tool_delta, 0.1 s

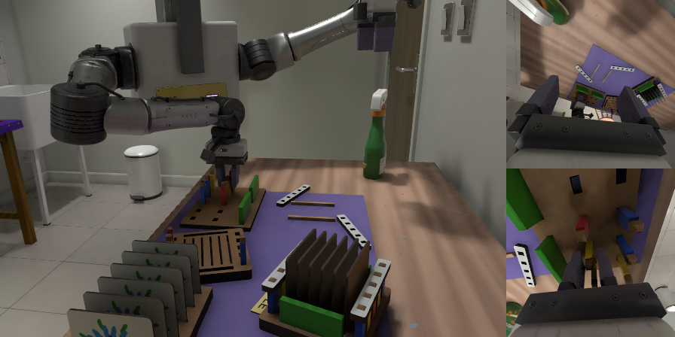R -72 348 940, 0 100 0, -98 0 18, 24. L 279 34 967, 0 100 0, 11 0 -99, 94. Base. Camera 413, -1 32 95, 100 3 0

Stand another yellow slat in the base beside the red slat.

R500500500500500500476 B500500500
